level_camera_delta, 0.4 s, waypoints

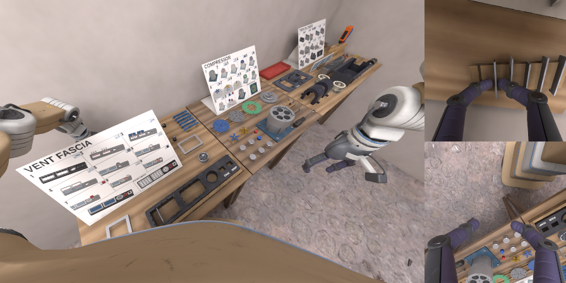R 322 394 180, 0 100 0, -100 0 -1, 50, tips 0 -34 146, 0 33 147. L -551 618 373, -6 100 5, -65 0 -76, 8, tips 0 13 146, 0 -12 146. Base. Camera 647, 0 81 58, 100 0 0

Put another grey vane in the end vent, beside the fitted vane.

R500500500500500500499t500500500i500500500 L500503500500500500501t500500500i500500500 B500500500
